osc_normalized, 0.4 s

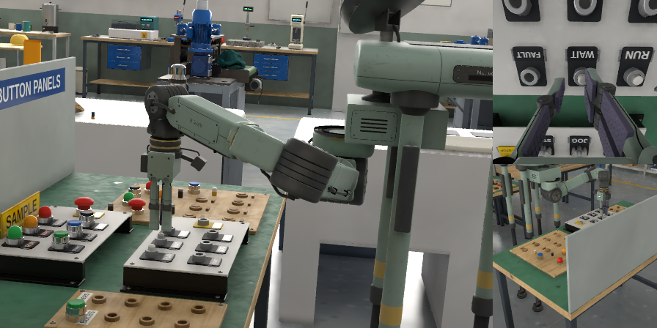R 586 140 88, 0 0 -100, 0 100 0, 26. Base. Camera 253 1642 532, 11 -97 -20, -99 -12 6

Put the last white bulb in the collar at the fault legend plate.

[-0.019, -0.539, 0.055, 0.000, 0.000, 0.000, 0.56, 0.000, 0.000, 0.000]
